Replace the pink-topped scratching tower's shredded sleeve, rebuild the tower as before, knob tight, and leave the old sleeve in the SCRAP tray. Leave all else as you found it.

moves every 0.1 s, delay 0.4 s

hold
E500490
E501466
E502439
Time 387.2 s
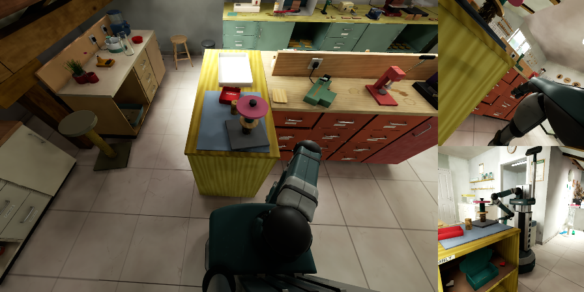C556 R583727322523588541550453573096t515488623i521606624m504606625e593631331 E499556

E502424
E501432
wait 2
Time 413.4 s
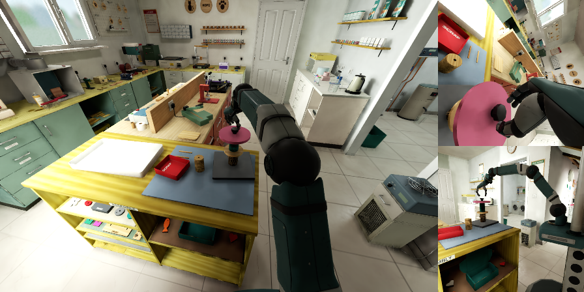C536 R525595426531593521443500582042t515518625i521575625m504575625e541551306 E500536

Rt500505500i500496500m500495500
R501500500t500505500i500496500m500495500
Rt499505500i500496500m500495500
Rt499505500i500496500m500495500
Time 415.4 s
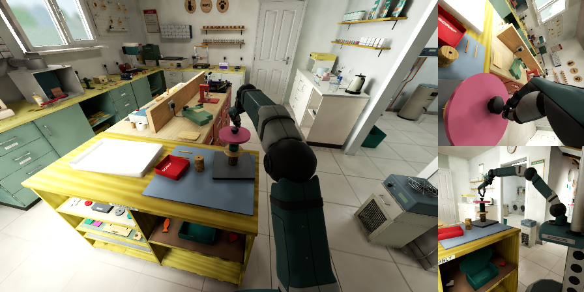C536 R530597429532593519445502583000t515542625i521553626m504550625e542554309 E500536

R487505510499498500500t501504498i500501500
R483505502500497500500t501504498
R485505492500497500500
R490504486i501503501
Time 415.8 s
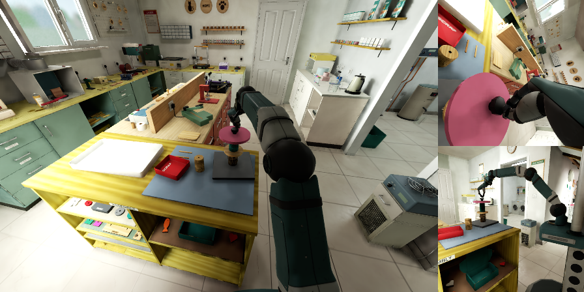C536 R529598431532593520445501583000t514542625i521550624m504549625e542555311 E500536

R499505484
R506505485499501500500
R513505491499502500500t500503499
R517505500499502500500t500503499
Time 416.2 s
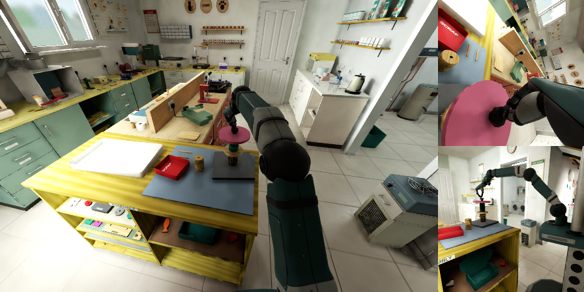C536 R524598430531593521442501581000t514541624i521551624m504549625e540556311 E500536

R516506509499502499500
R512505516499502500500
R502505519499501500500
R493505517499499500500
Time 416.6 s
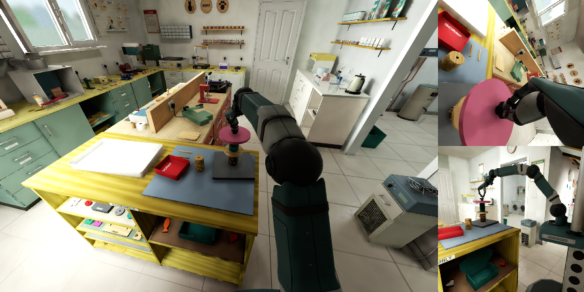C536 R528598425532593521444501583000t515542624i522552624m504549625e542551305 E500536

R487504510500498499500
R483504502500497500500t501504499
R485504493500497500500i501504502
R490504486t501503499
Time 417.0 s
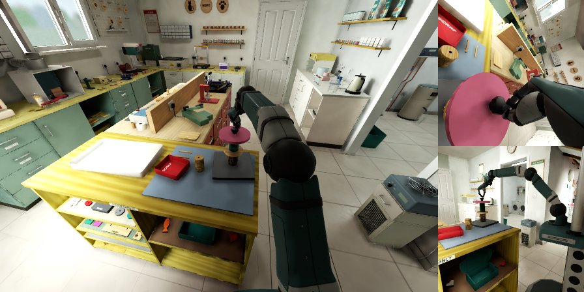C536 R529598431532593519445501583000t514541624i521549623m504549625e542555310 E500536

R499504483
R506505485499501500500
R513505492499502500500
R517505499499503500500
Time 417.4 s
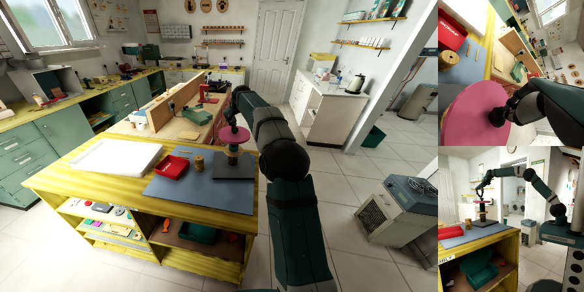C536 R524598430531593521442501581000t514541624i521550624m504549625e540556311 E500536

R516506509
R512505516499502499500t500503499
R502505519499500500500
R493505517
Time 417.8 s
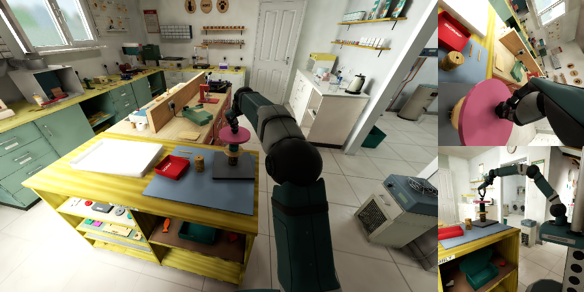C536 R528598425531593520444501583000t514542624i522551624m504549625e542551305 E500536

R487505510500498500500
R483504503500497499500t501503499i500505502
R485504493500497499500
R490504486500498500500
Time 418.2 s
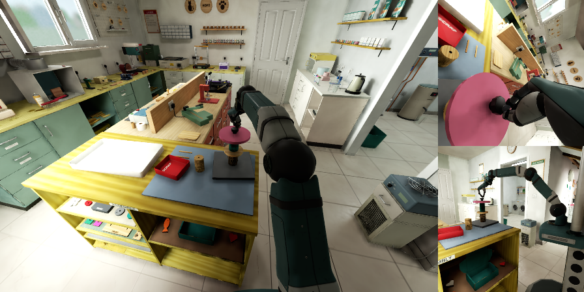C536 R529598431532593519445502583000t514541624i522549623m504549625e542555310 E500536

R499504483
R506505485499501500500i501504501
R513505492499502500500
R517505499499503500500t500502499
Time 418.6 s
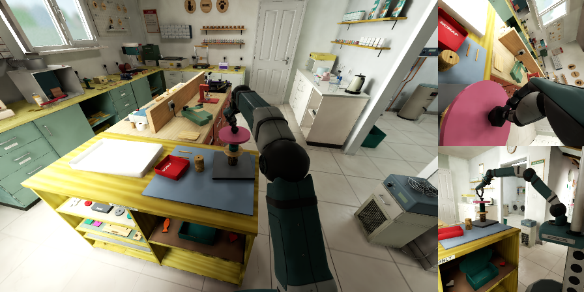C536 R524598430531593521442501581000t514541624i521550624m504549625e540556311 E500536

R517505509499503500500t500502499
R512505516i500502501
R502505519t500503499
R493504517500499500500t500503499
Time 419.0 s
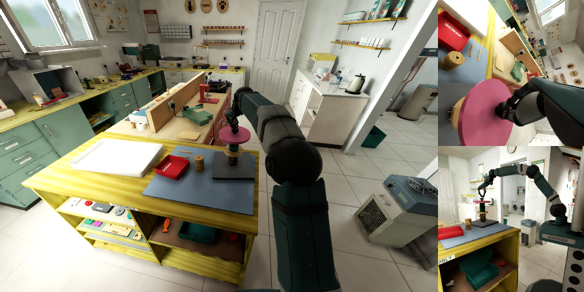C536 R527598425531593521443501582000t514542624i522552624m504549625e542551305 E500536

R487504510500498500500
R483504502500497500500
R485504493500497500500
R490504486
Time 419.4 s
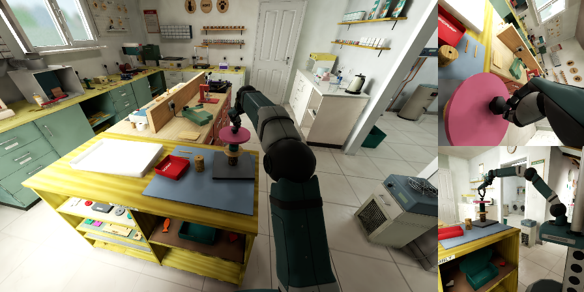C536 R529598431532593520445501583000t514541624i521549623m504549625e542555310 E500536

R499504483499499500500
R506504485499500500500
R512504493499502500500
R515505500499503500500
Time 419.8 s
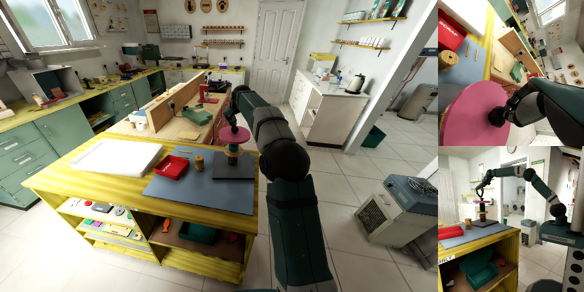C536 R524598430531593521442501581000t514541624i521550623m504549625e540556311 E500536

R512505503
hold
hold
hold
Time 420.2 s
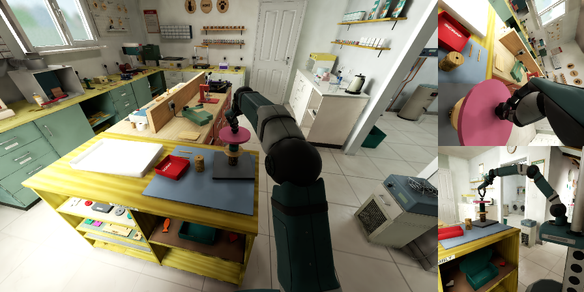C536 R527598426531593521444501583000t514542623i521551624m504549625e542551306 E500536

R506505508
R508505515499501500500
R503505518
R494505517500499500500
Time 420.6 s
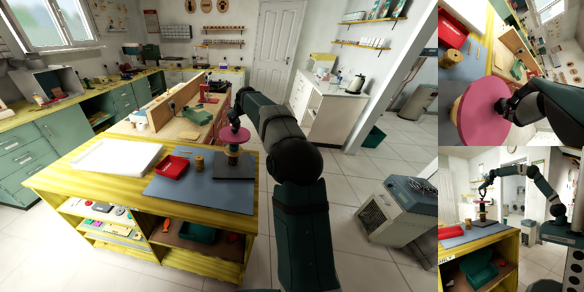C536 R528598426531593520444501583000t514542623i521551624m504549625e542551306 E500536

R487504510500498499500
R483504502500497500500
R485504493500497500500
R490504486i501505502
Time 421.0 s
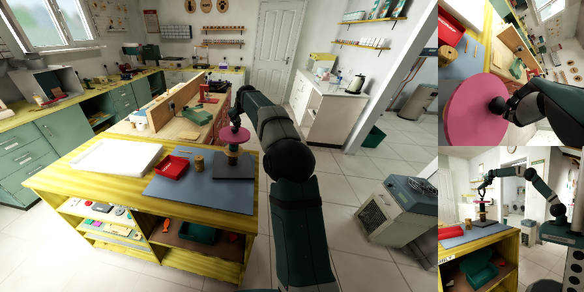C536 R529598431532593519445501583000t514541624i521549623m504549625e542555310 E500536

R499504484t500503499
R507504485499501500500
R513505491499502500500
R517505499499503500500
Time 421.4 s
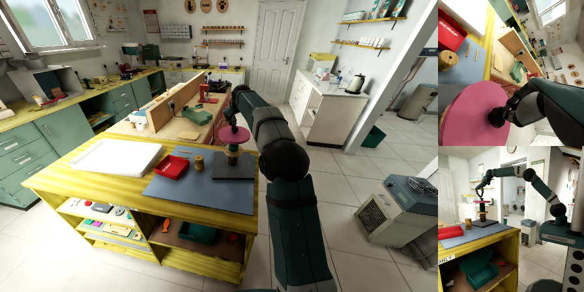C536 R523598430531593521442501581000t514541624i521550623m504549625e540556311 E500536

R517505509i500501500
R512505517499502499500i500502501
R502505519499500500500
R493504517
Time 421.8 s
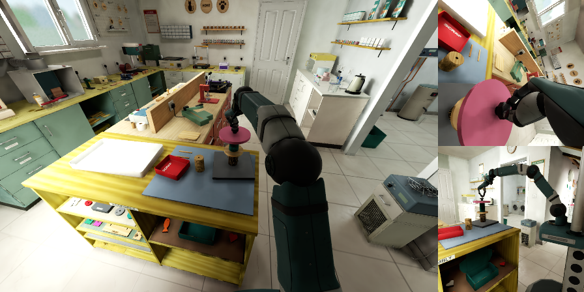C536 R527597425531593521443501582000t514542623i522552624m504549625e542551306 E500536

R487504510500498500500
R483504502500497500500
R485504492500497500500
R490504486
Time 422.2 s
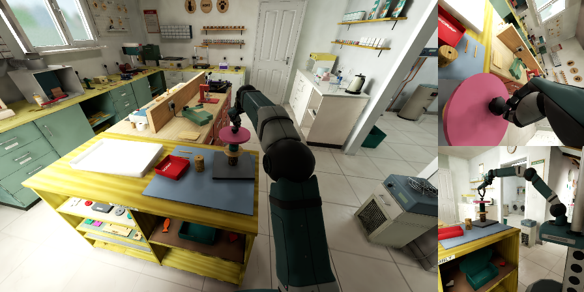C536 R528598432532593519444501583000t513541624i521549623m504549625e541557312 E500536

R499504483
R507504485
R514505491499502500500
R518505499499503500500
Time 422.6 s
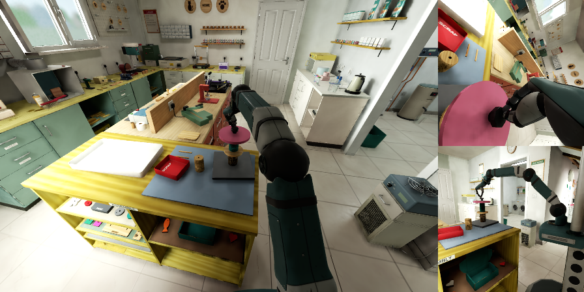C536 R523597430531593521442501581000t513541624i521550624m504549625e540556312 E500536

R516505509
R511505517499501499500
R502505519
R494505517500499500500
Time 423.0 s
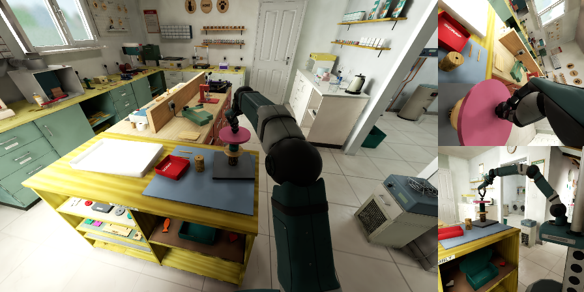C536 R527597425531593521443501582000t513541623i521552624m504549625e542551306 E500536

R487504510500498500500
R483504502500497500500
R484504493
R490504486499498500500
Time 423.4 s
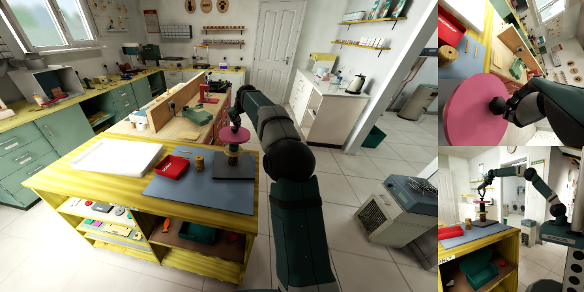C536 R529597431532593520444502583000t513541624i521549623m504549625e542555310 E500536

R499504483499499500500
R507504485499501500500
R513505491499502500500
R517505500499503500500
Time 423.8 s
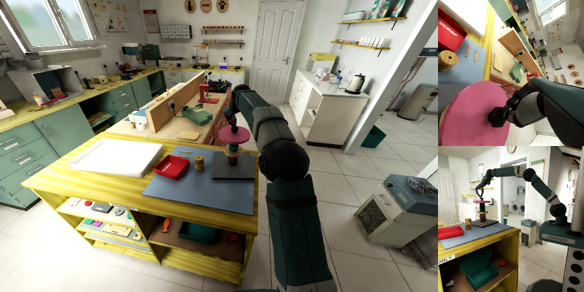C536 R523597430531593521442501581000t513541624i521550623m504549625e540556311 E500536

R517505509499503500500
R512505516i500501500
R502505518
R494505517500499500500
